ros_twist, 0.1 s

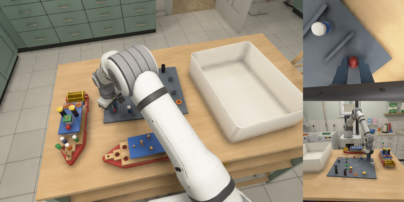R 625 276 26, 0 1 -100, -72 69 0, 20. Base. Camera 49 156 796, 60 -8 -79, -18 -98 -5

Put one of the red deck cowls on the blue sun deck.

twist: {linear: {x: 0.000, y: 0.000, z: 0.000}, angular: {x: 0.00, y: 0.00, z: 0.00}}
gripper: {position: 0.000}
cmd_vel: {linear: {x: 0.000, y: 0.000}, angular: {z: 0.00}}
